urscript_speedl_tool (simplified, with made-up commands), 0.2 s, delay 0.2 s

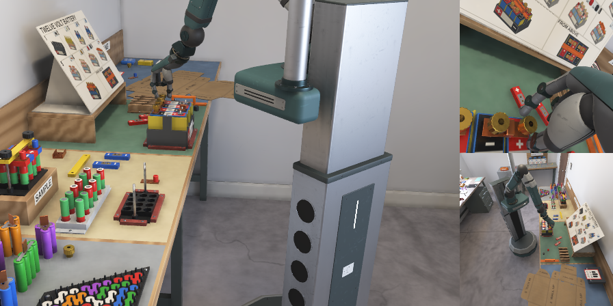R -205 479 1692, 1 100 0, -81 0 59, 6, tips 1 31 125, 30 59 126, 7 45 70. Base. Camera 1431, 1 37 93, 100 -4 0

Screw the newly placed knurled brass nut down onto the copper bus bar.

speedl(in_tool([0.000, 0.000, 0.000, 0.00, 0.00, 0.00]), a=5)
rq_move(255)
set_thumb([0.017, -0.002, 0.003])
set_index([-0.005, -0.003, 0.001])
set_middle([0.000, 0.000, 0.000])
set_base([0.000, 0.000, 0.00])
